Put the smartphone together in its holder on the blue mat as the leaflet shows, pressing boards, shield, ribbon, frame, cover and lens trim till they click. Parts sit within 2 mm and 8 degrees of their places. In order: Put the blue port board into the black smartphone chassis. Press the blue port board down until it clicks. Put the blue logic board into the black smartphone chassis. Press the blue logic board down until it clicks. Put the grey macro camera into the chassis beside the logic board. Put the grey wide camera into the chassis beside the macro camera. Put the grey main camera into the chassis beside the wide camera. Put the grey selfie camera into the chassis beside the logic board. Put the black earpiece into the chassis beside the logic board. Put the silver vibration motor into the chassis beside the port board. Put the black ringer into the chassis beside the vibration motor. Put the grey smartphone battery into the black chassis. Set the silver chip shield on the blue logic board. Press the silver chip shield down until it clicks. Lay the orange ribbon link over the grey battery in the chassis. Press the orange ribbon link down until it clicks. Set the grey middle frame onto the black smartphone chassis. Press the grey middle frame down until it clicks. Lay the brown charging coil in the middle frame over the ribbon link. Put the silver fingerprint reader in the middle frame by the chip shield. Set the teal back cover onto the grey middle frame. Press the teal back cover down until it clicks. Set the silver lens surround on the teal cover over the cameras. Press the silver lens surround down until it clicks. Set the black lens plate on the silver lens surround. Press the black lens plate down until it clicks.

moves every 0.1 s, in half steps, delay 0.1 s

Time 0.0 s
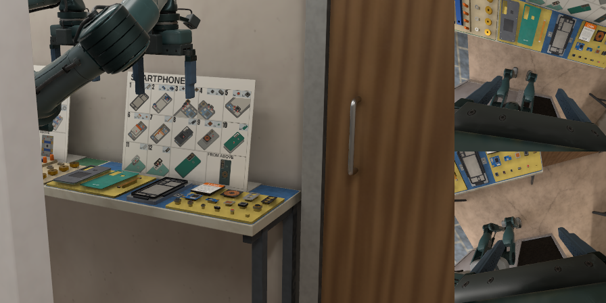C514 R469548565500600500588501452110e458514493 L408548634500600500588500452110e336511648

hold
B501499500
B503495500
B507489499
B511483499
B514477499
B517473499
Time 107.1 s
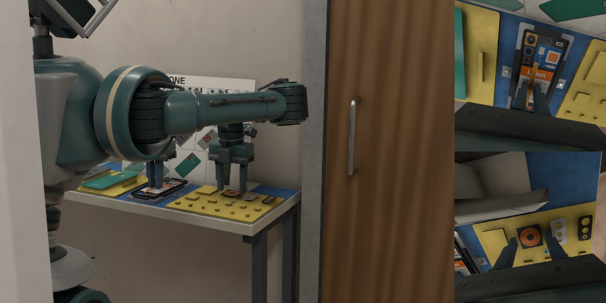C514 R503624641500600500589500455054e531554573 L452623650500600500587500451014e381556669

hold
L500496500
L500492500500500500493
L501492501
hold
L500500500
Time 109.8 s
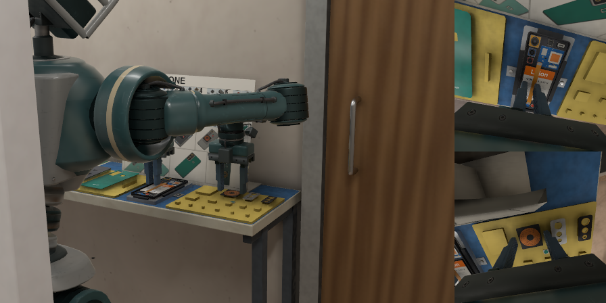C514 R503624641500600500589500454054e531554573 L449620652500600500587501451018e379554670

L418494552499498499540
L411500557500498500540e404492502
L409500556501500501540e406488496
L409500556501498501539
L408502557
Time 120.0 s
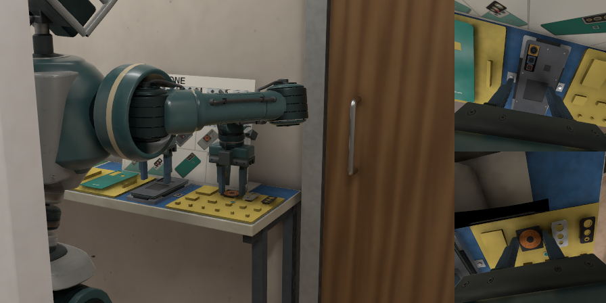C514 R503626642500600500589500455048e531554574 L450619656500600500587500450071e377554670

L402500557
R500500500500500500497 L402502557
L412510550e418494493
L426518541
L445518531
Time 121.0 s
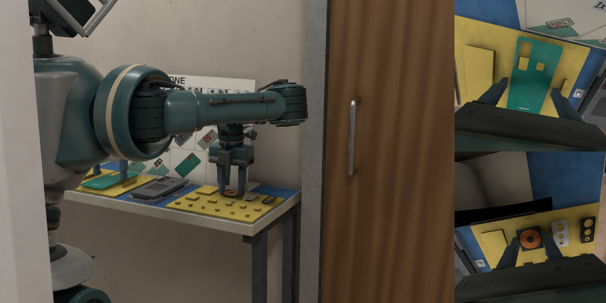C514 R503626642500600500589500455046e531554574 L418623675500600500586500450088e344553669

hold
hold
R499494499
R494486500
R476472505
R454466509500502500500
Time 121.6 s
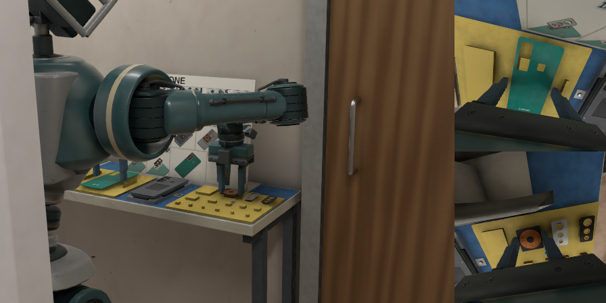C514 R503625641500600500589500455046e531554574 L418624675500600500586500450088e344553669

R431474513
R414490517500502500500
R406500518500504500500
R406502518
R406500518500504500500
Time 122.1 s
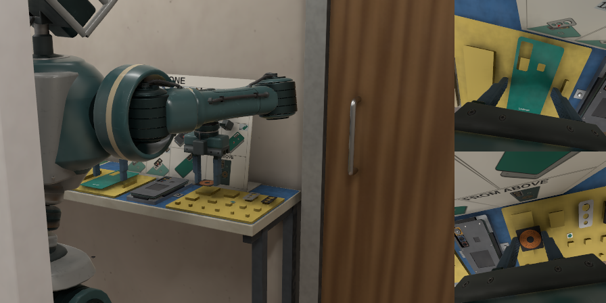C514 R487620645500600500589500454046e525552583 L418623675500600500586500450088e344553669

R407500519
R414500517
R426502514501502501500
R441506511
R454510509
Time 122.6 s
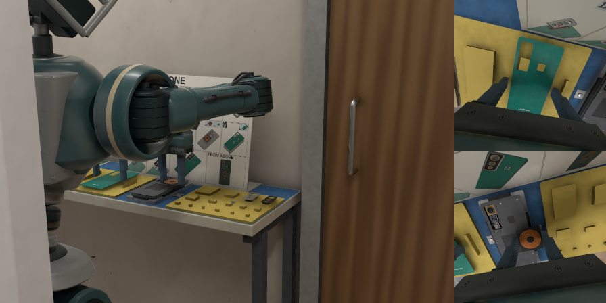C514 R462620649500600500587500451046e514553596 L418624675500600500586500450088e344553669

R468510506500502500500
R479510502
R487508502
R493508502
hold
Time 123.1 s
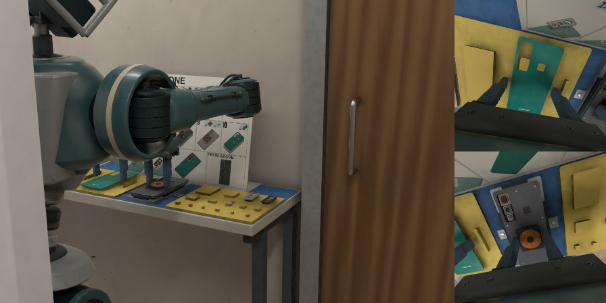C514 R454622651500600500587500450046e508555600 L418623675500600500586500450088e344553669

R499504501
hold
hold
hold
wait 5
R500502500500500500504
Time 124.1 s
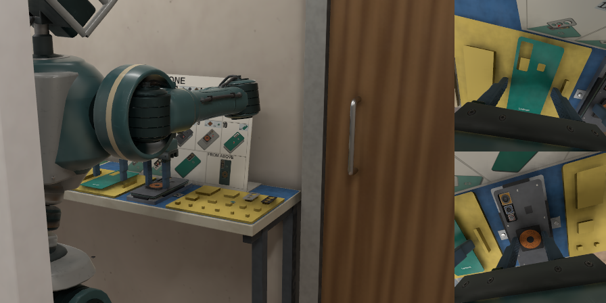C514 R453623651500600500587500450046e508555600 L418624675500600500586500450088e344553669

hold
hold
R500494500
R500488500
R500488500
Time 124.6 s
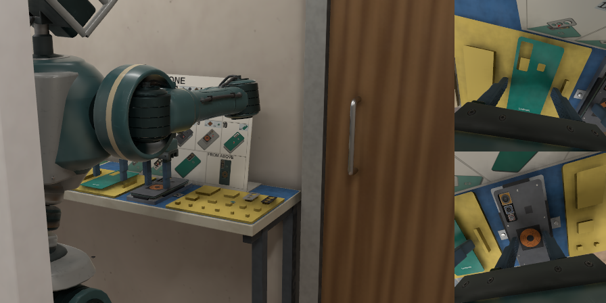C514 R453623651500600500587500450050e508555600 L418624675500600500586500450088e344553669

hold
R500498500
hold
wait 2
R511496494500500500471
R525492487
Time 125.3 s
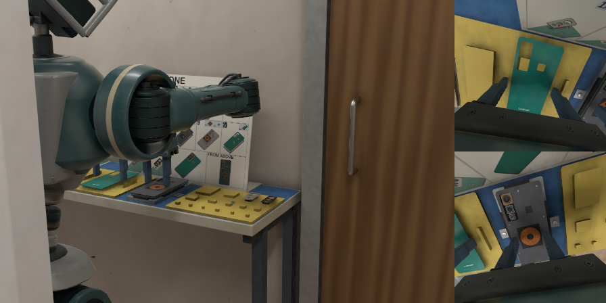C514 R453621651500600500587500450050e508554600 L418624675500600500586500450088e344553669

R544492478500498500500
R561494471499496501500
R576498466499496501500
R583498462500496500500
R586500459e556490435
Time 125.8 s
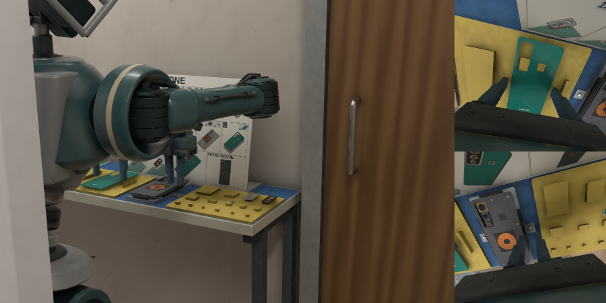C514 R468620644499600500588501452021e518553592 L418624675500600500586500450088e344553669

R587500460500496500500e551486435
R587500460499496499500e546492431
R586502459499496499500e542498430 L500500500
R579510463
R569520468500498500500
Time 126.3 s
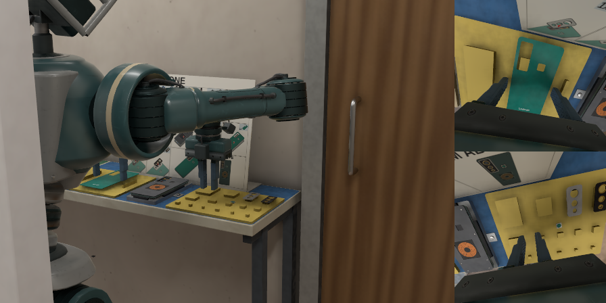C514 R491620634500600500589500455021e531551574 L418623675500600500586500450088e344553669

R553522475
R542516481500498500500
R528512487
R521510492499498499500
R512508495
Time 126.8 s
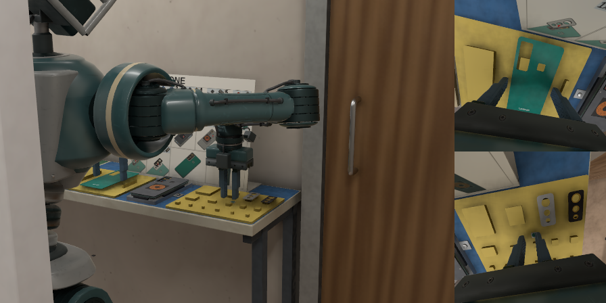C514 R502624629500600501590501456021e536553563 L418623675500600500586500450088e344553669

R508506497
R503506497
hold
R500502500
hold
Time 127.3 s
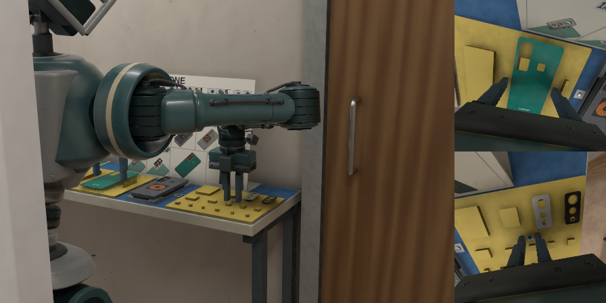C514 R504626628500600500590500457021e536554562 L418623675500600500586500450088e344553669

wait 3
R500504500500500500497
R500508500
R500508500
R500506500
R500502500
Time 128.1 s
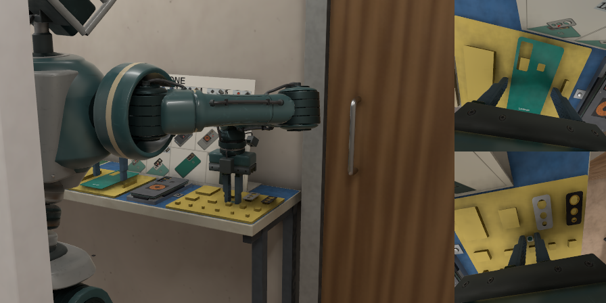C514 R504627628500600500590500457018e536554562 L418623675500600500586500450088e344553669

R500502500500500500497
hold
R500502500500500500497
hold
R500502500500500500497
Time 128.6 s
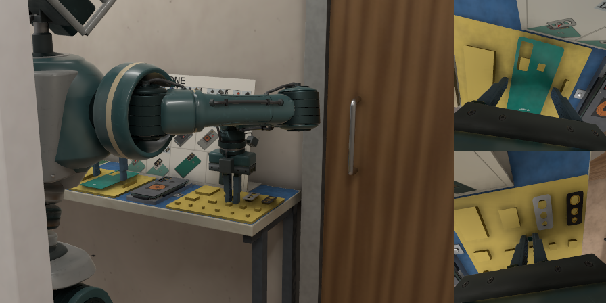C514 R503627628500600500590500457012e536554562 L418623675500600500586500450088e344553669

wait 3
R500496500
R496486504
R480466517
R462454530500502500500
R444468547500504500500
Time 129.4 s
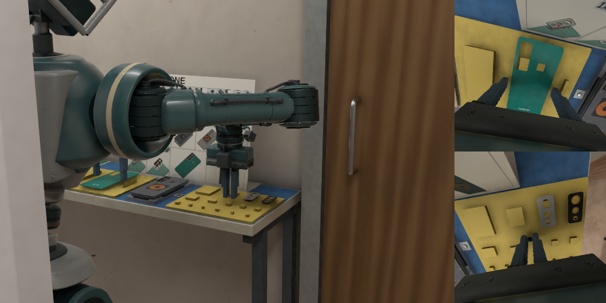C514 R501623630500600500590500457011e536553564 L418623675500600500586500450088e344553669

R431488559500504500500
R423500565500504500500e455496586
R420500565500504500500
R420498565500504500500
R421500563501504501500
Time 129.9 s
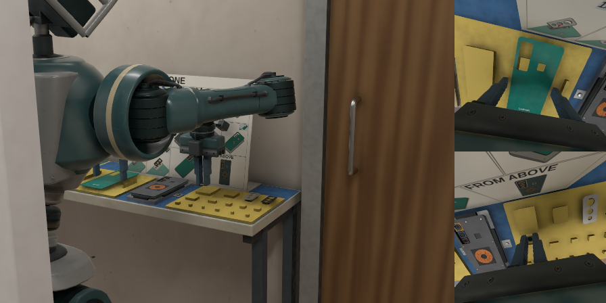C514 R484620644500600500589500454011e526551582 L418624675500600500586500450088e344553669

R429502557
R439502550500504500500
R453504541
R463508532
R474510523
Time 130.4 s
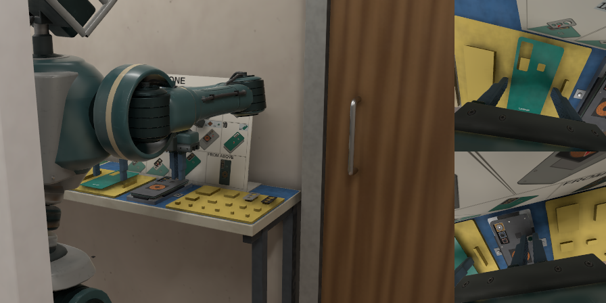C514 R466621658500600499587499451011e511553598 L418623675500600500586500450088e344553669

R481510515
R489510509
R495508506
R497506503501502501500
hold
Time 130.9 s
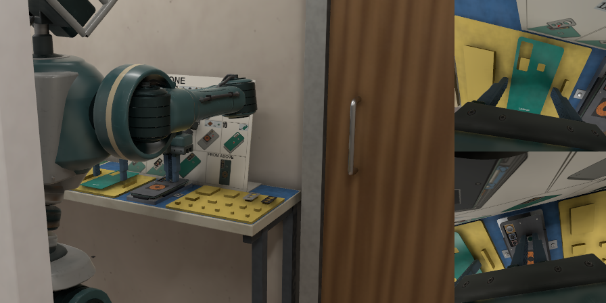C514 R462623662500600500587500451011e506555601 L418623675500600500586500450088e344553669

hold
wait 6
R500502500
R500502500500500500504
hold
hold
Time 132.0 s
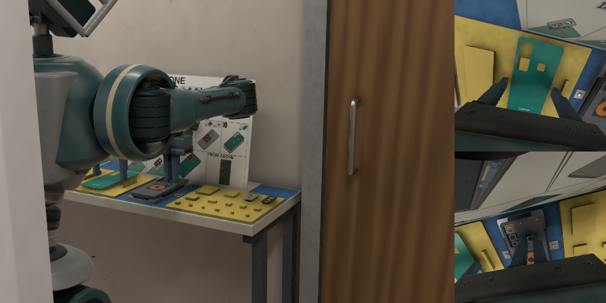C514 R462623662499600500587501450015e506555601 L418623675500600500586500450088e344553669

R500494500
R500490500
R500490500
R500494500
R500496500
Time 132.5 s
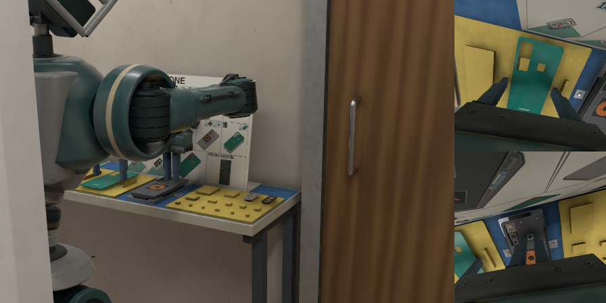C514 R462622662499600500587501450015e506555601 L418623675500600500586500450088e344553669

hold
hold
hold
R511496494500500500521 L500504500500502500497
R526494486 L500510500
R551492473500498500500
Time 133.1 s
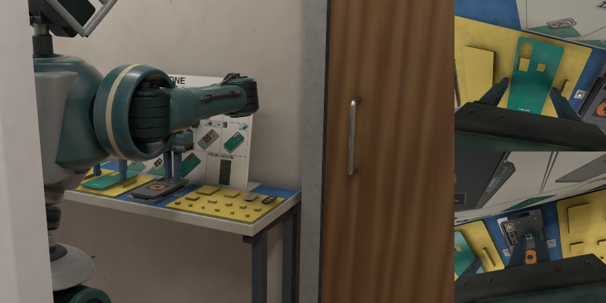C514 R464621661500600500587501450022e507554601 L418624675500600500586500449085e344553669

R570496464 L500504500500500500497
R588498456500498500500 L500502500
R595500451500498500500 L500502500500500500497
R599500450499498499500 L500500500
R599500450499498499500 L500500500500500500497
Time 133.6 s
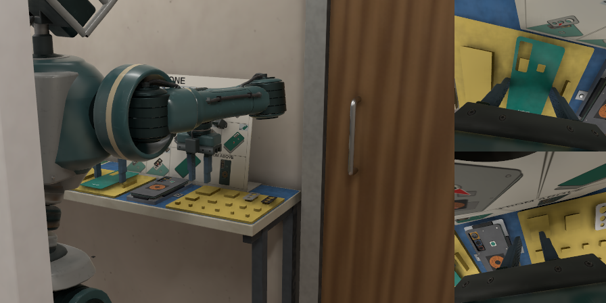C514 R484620650499600501588501452036e521553588 L418625675500600500586500449080e344554669

R599500450
R598500451500498500500
R588508456500496500500e534492436
R573516464e524496446
R552518472
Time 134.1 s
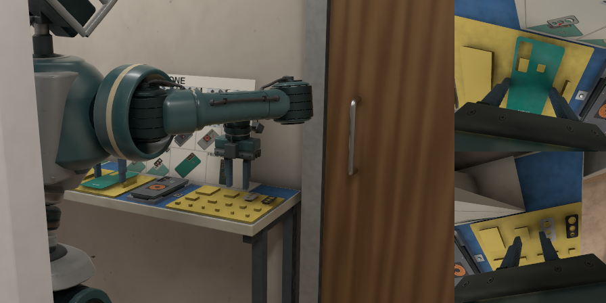C514 R507621639500600501588501453036e533552569 L418625675500600500586500449080e344554669

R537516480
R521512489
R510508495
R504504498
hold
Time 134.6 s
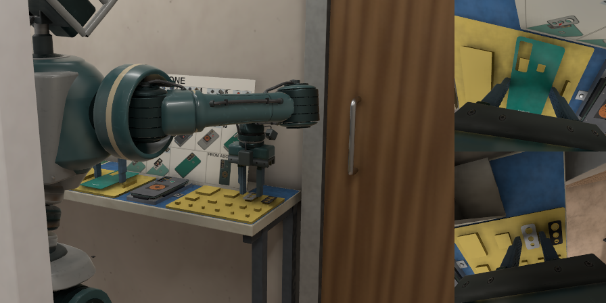C514 R516624634500600500589500454036e536553563 L418625675500600500586500449080e344554669

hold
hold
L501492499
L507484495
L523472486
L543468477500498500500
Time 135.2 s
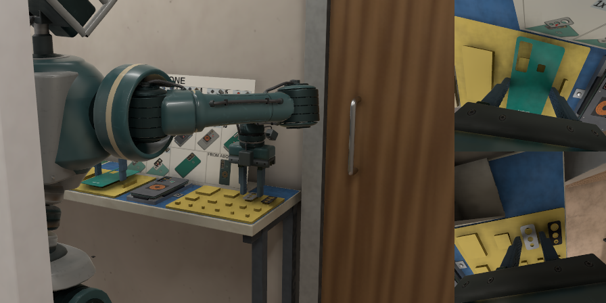C514 R516624634500600500589500454036e536553563 L419623674500600500586500449080e344553669

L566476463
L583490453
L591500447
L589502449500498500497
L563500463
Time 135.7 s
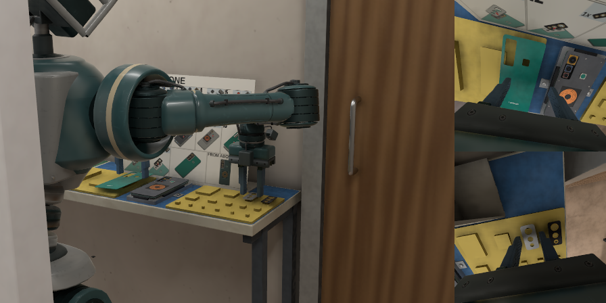C514 R516624634500600500589500454036e536553563 L437619663500600500586500450077e361553671

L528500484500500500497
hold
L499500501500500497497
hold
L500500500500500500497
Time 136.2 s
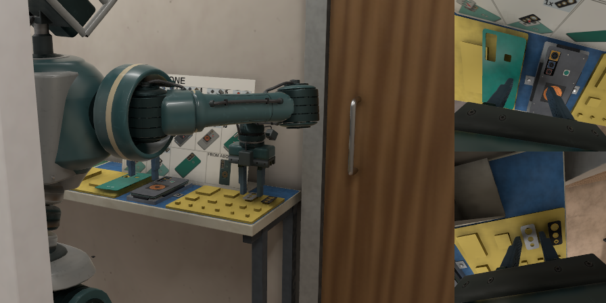C514 R516624634500600500589500454036e536553563 L443619660500600500587500450068e370553671

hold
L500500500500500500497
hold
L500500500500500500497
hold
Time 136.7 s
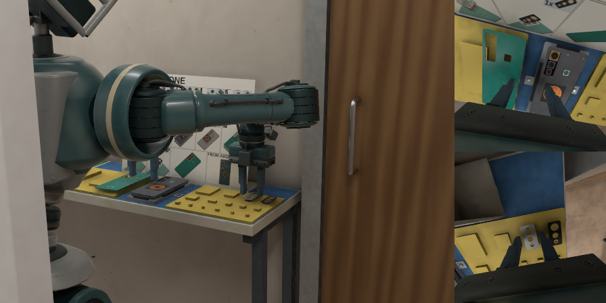C514 R516624634500600500589500454036e536553563 L443619660500600500587500450062e369553671

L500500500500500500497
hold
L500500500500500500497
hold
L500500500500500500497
